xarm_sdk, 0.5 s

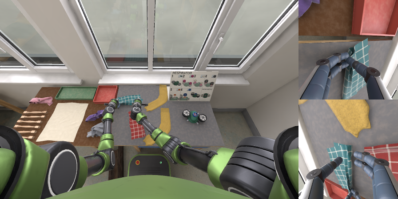R 593 96 832, 47 0 -88, -88 1 -47, 27, tips 0 -23 145, 12 22 147, -12 22 147. L 619 303 790, 47 -2 -88, 88 -3 47, 0, tips 0 4 144, 12 -8 146, -12 -5 146. Base. Head 0 57. Camera 103 2 1682, 54 0 -84, 0 -100 0
right.set_servo_cartesian([592.9, 95.9, 832.2, -152.2, 0.1, -90.4])
right.set_gripper_position(185)
right.move_thumb(0.0, -22.6, 145.2)
right.move_index(11.5, 21.9, 146.6)
right.move_middle(-11.5, 22.1, 146.9)
left.set_servo_cartesian([618.6, 302.7, 790.5, 152.2, 0.2, 87.6])
left.set_gripper_position(0)
left.move_thumb(0.0, 3.8, 144.1)
left.move_index(11.5, -7.6, 146.5)
left.move_middle(-11.5, -4.9, 146.4)
base.move(0.0, 0.0, 0.0)
head.move(0.1, 57.2)

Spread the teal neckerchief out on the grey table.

right.set_servo_cartesian([596.6, 96.7, 844.7, -152.2, 0.1, -90.4])
right.move_thumb(0.0, -22.5, 145.2)
right.move_index(11.5, 21.7, 146.5)
right.move_middle(-11.5, 22.3, 146.9)
left.set_servo_cartesian([618.6, 302.8, 790.4, 152.2, 0.2, 87.7])
left.move_thumb(0.0, -16.1, 133.2)
left.move_index(11.5, 9.2, 138.3)
left.move_middle(-11.5, 10.6, 138.5)
base.move(0.0, -0.1, 0.0)
